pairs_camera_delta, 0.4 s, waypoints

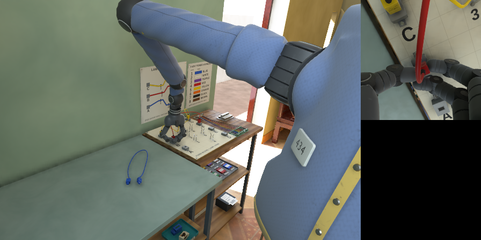R -39 117 1372, -6 86 50, 95 -11 31, 0, tips 0 -14 156, 15 17 159, -15 -2 155. Base. Camera 684, 5 -92 -40

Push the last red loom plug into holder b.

position x=+0 y=+7 z=+2 rotation rx=-0.3 ry=+0.1 rz=+0.0 thumb thumb_x=+0 thumb_y=+13 thumb_z=-6 index index_x=+0 index_y=-15 index_z=-5 middle middle_x=+0 middle_y=-3 middle_z=-2 | base forward=+0 left=+0 turn_left=+0.0
